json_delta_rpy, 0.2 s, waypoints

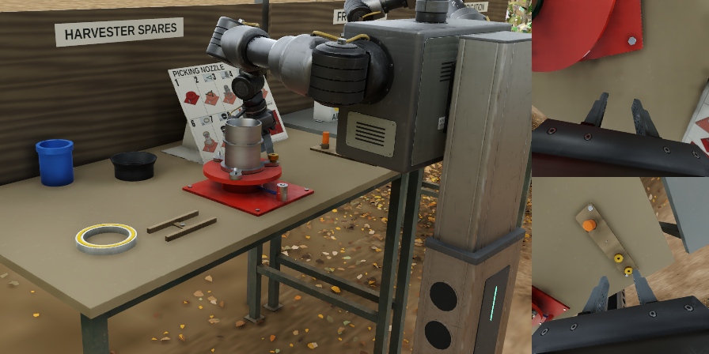R 512 -384 172, -15 4 -99, -27 -96 0, 42. L 581 -64 60, -9 -29 -95, 95 -31 0, 42. Base. Camera -643 1129 565, 68 -66 -33, -69 -72 3

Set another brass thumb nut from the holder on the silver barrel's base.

{"right": {"position": {"x": 0.1, "y": 0.4, "z": 0.0}}, "left": {"position": {"x": 0.2, "y": 0.4, "z": 0.0}}, "base": {"forward": 1.6, "left": 0.0, "turn_left": -1.4}}
